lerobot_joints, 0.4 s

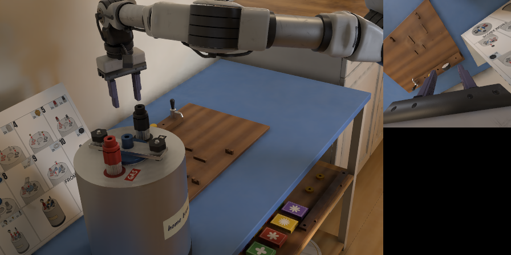R joints -42 102 103 78 75 81 0, 837 41 204, -2 0 -100, 55 83 -1, 51. Torso joints 633. Base. Camera 215 1001 776, 36 -78 -51, -92 -39 -5
{"j1.pos": -41.9, "j2.pos": 102.2, "j3.pos": 103.1, "j4.pos": 78.4, "j5.pos": 74.9, "j6.pos": 80.9, "j7.pos": -0.2, "grip.pos": 46, "t1.pos": 632.9, "forward.pos": 0.0, "left.pos": 0.0, "turn_left.pos": 0.0}

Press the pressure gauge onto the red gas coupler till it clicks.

{"j1.pos": -35.0, "j2.pos": 98.3, "j3.pos": 107.0, "j4.pos": 72.1, "j5.pos": 76.7, "j6.pos": 77.3, "j7.pos": -17.7, "grip.pos": 46, "t1.pos": 633.0, "forward.pos": -0.2, "left.pos": 0.1, "turn_left.pos": 0.0}
